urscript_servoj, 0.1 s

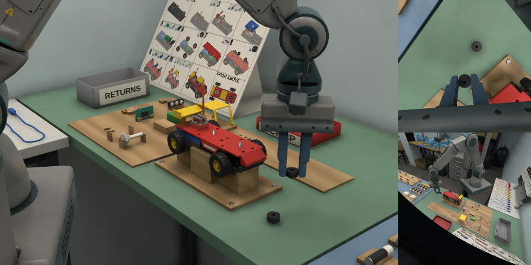R joints 80 31 -17 104 11 48 -91, 36 -500 69, 0 1 -100, 20 98 1, 21. Torso joints 433. Base. Camera -752 -260 476, 92 -10 -39, -11 -99 -1
servoj([1.3964, 0.5440, -0.2907, 1.8069, 0.2000, 0.8325, -1.5851])
rq_move(207)
set_torso([0.433])
set_base([0.000, 0.000, 0.0000])

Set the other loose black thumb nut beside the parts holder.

servoj([1.3610, 0.6135, -0.3623, 1.8008, 0.2936, 0.7831, -1.2982])
rq_move(255)
set_base([0.000, 0.000, -0.0001])
